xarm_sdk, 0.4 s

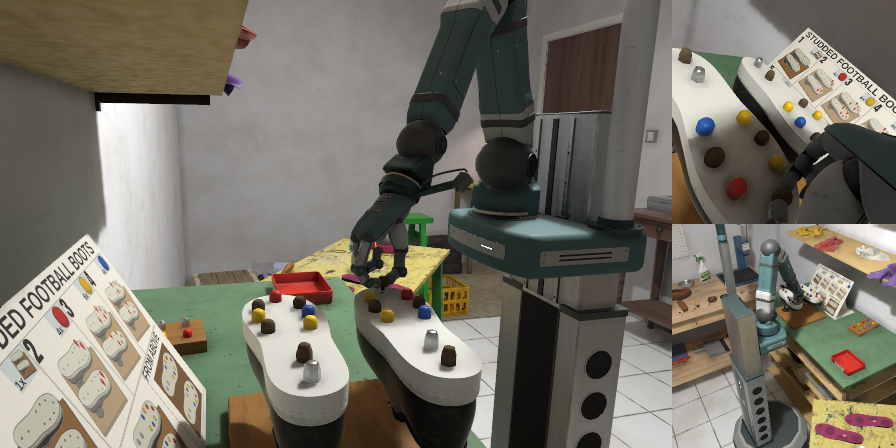R 411 252 187, -5 13 -99, 92 38 0, 4, tips 18 33 107, 18 59 109, 6 44 67. Base. Camera 638 882 409, -24 -95 -19, -97 24 1
arm.set_servo_cartesian([410.9, 251.8, 187.3, 179.9, -7.9, 112.4])
arm.set_gripper_position(35)
arm.move_thumb(17.6, 32.6, 106.8)
arm.move_index(18.0, 59.3, 108.5)
arm.move_middle(6.4, 43.8, 66.9)
base.move(0.0, 0.0, 0.0)

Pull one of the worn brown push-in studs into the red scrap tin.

arm.set_servo_cartesian([421.9, 209.2, 202.9, 180.1, -7.2, 107.3])
arm.set_gripper_position(0)
arm.move_thumb(18.6, 43.6, 100.8)
arm.move_index(20.1, 47.3, 101.5)
arm.move_middle(6.4, 43.8, 62.9)
